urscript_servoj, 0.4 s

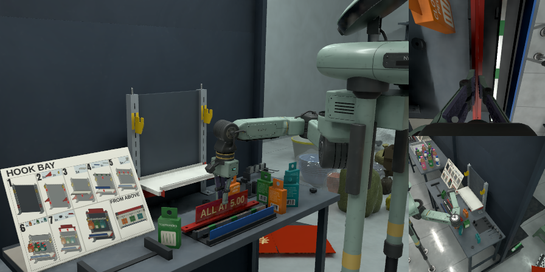R joints 52 91 -88 127 -90 91 -14, 611 79 81, 4 -1 -100, -100 0 -4, 5. Torso joints 618. Base. Camera -328 1067 575, 71 -68 -19, -69 -72 0
servoj([0.8991, 1.5905, -1.5375, 2.2195, -1.5782, 1.5807, -0.2488])
rq_move(245)
set_torso([0.618])
set_base([0.000, 0.000, 0.0000])

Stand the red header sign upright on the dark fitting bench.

servoj([0.8850, 1.5635, -1.5579, 2.1837, -1.5927, 1.5857, -0.2705])
rq_move(255)
